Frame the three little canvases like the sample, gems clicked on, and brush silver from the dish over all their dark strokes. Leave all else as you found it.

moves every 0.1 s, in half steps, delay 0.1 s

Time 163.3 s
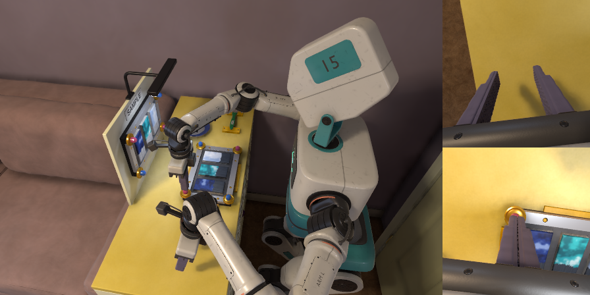C544 R468707412499600500517500599000e520647465 L472703346476597504517500599056e531653284

R500500500500500500530
hold
hold
hold
hold
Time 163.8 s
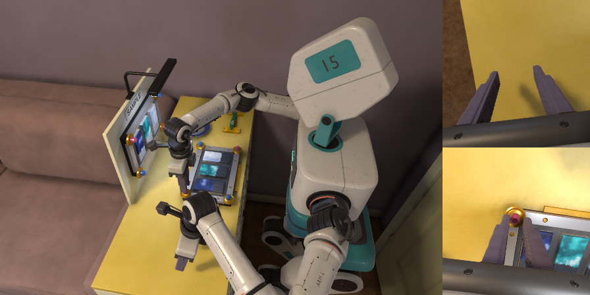C544 R468707412499600500517500599030e520647465 L472703346476597504517500599056e531653284

hold
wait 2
R500508500
R498522499499500498500
R498528499
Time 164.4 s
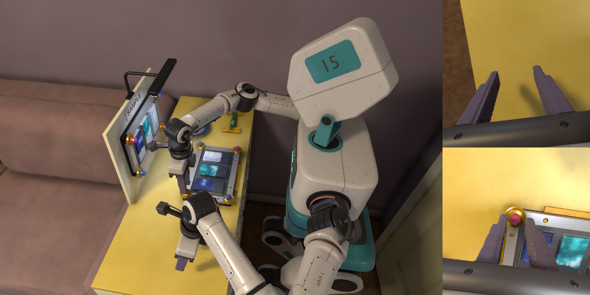C544 R468709412500600500517500599030e520649465 L472703346476597504517500599056e531653284

R499520498
R500510500
hold
hold
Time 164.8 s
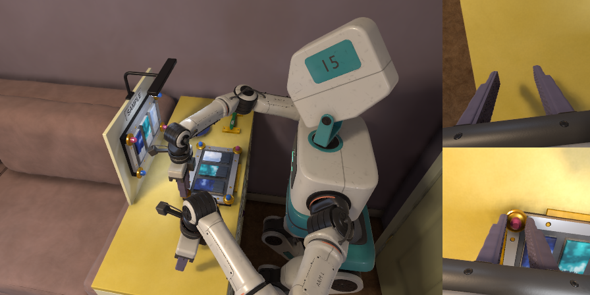C544 R468712412500600500517500599030e520650465 L472703346476597504517500599056e531653284

hold
R500500500500500500470
hold
hold
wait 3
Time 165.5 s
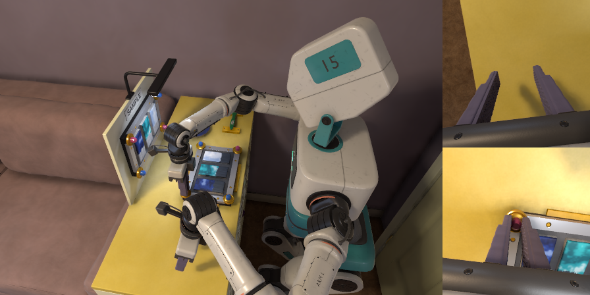C544 R468712412500600500517500599016e520650465 L472703346476597504517500599056e531653284

hold
hold
R500498500
hold
R500496500
hold
hold
R500496500500500500521
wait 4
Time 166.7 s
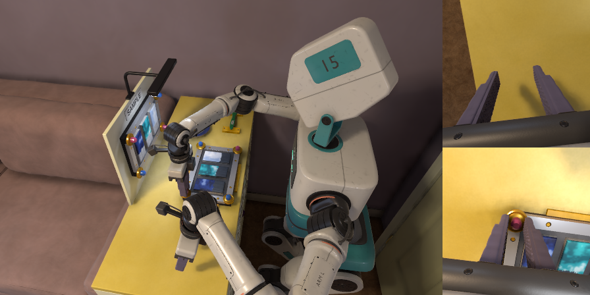C544 R468711412500600500517500598037e520650465 L472703346476597504517500599056e531653284

hold
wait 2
R500482500
R502466506500502500500
R513470536502514506500
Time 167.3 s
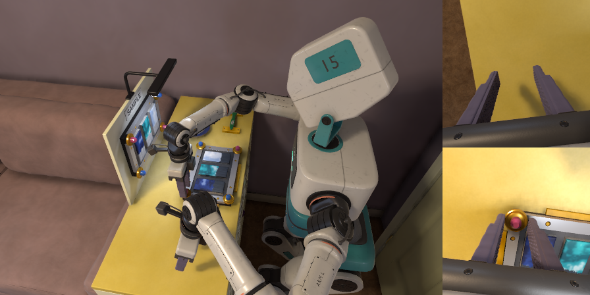C544 R468708412500600500517500598037e520648465 L472703346476597504517500599056e531653284

R525484570503528512500
R531492591505536515500
R535498598505540515500
R538500599506540515500e539470597
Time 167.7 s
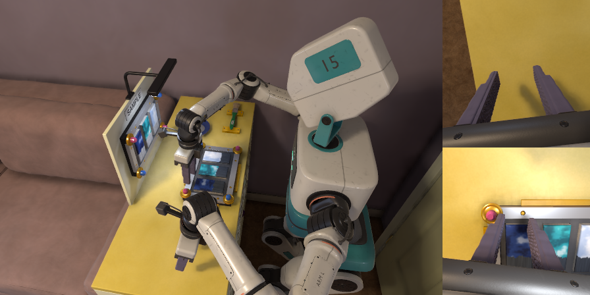C544 R473705428491599504539500592037e525642488 L472703346476597504517500598056e532653284

R538500601508540514500
R538500601510540514500
R538500601512540511500
R538498601514540511500
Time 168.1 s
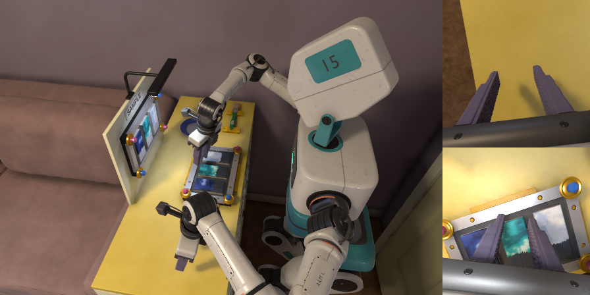C544 R482705450482597515565501576037e536637506 L472703346476597504517500598056e532653284

R539498603514540511500
R539498603515540508500e545486545
R541498605517540508500
R541498603517540508500
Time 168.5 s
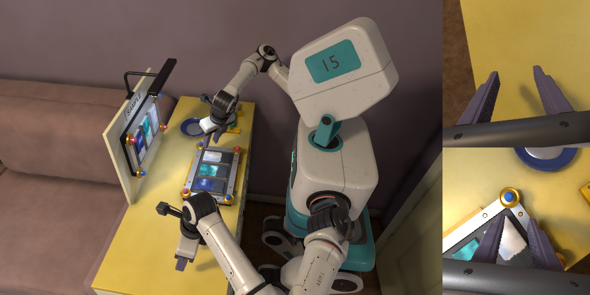C544 R491705473481593531585500552037e546635517 L472703346476597504517500598056e531653284

R543498604516540506500
R543498604518540505500
R543498602518540503500e536500529
R545496602518540503500e537500527
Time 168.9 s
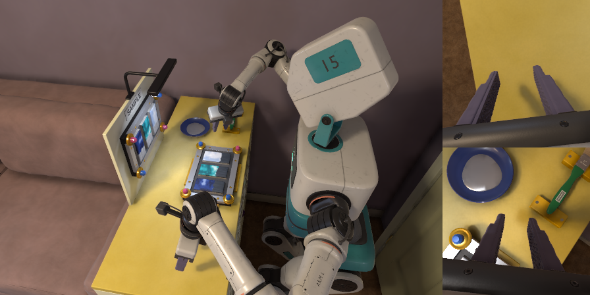C544 R501704496488587547597500524037e555635525 L472703346476597504517500598056e531653284

R545496602520540503500
R545502602518540499500
R543510596518538499500
R532526568514528498500
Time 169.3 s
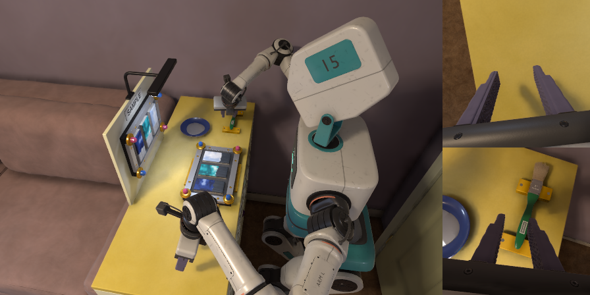C544 R511704519504580559600500493037e562639531 L472703346476597504517500599056e532653284

R520536538508516498500
R507524517
R501508504
hold
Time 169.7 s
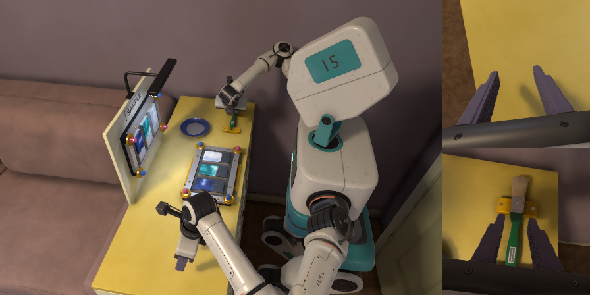C544 R515710527512577563598500482037e563642533 L472703346476597504517500599056e531653284

hold
R500500500
R500504500
R501526498500502500500
R501546496e487510498
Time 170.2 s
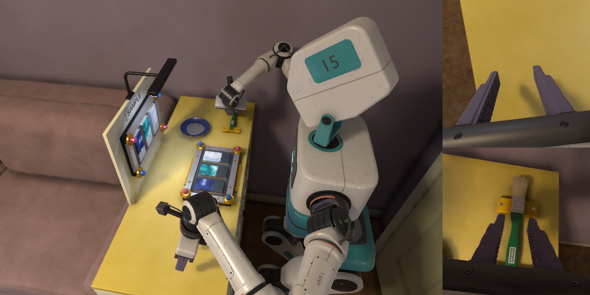C544 R515711526511577563598500482037e562643533 L472703346476597504517500599056e531653284

R501542498e489508497
R502526499
R500512500
hold
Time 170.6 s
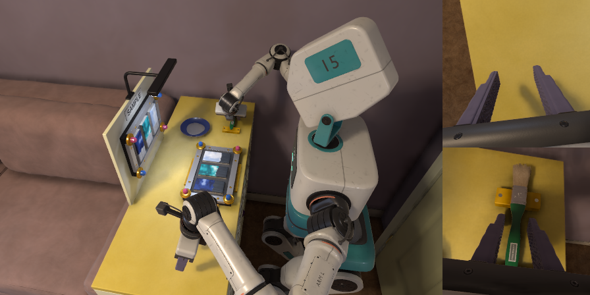C544 R516719526512577563598500482037e560644532 L472703346476597504517500599056e531653284

hold
hold
R500500500500500500463
hold
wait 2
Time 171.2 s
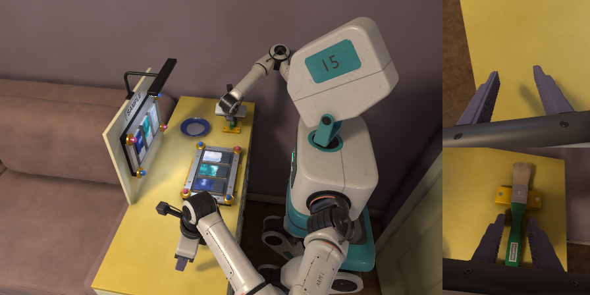C544 R516719526512577563598500482029e560644532 L472703346476597504517500599056e531653284

hold
hold
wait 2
R500478500
R498454499498498501500
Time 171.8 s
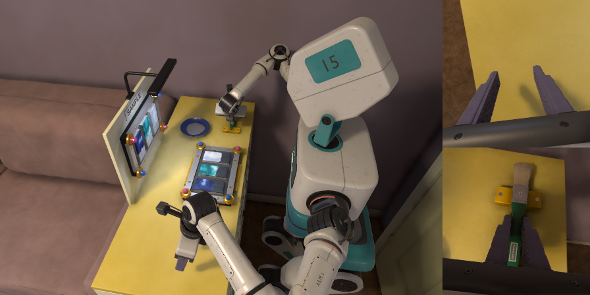C544 R516718526512577563598499482017e561643532 L472703346476597504517500599056e531653284

R489436493492484502500
R477426486486470502500
R469420480481460499500
R466422477479454498500
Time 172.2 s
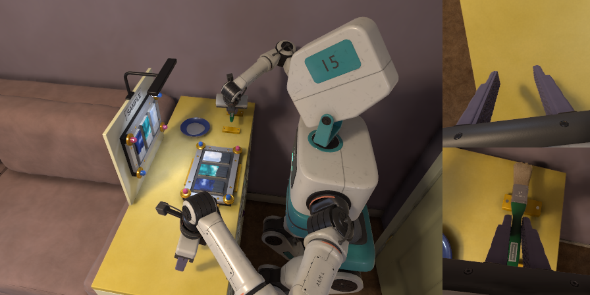C544 R512703524501582557600500498017e569639534 L472703346476597504517500599056e531653284

R465448473478450496500
R464476471477446492500e524502510
R464494471476444490500e515506508
R466500470476446488500
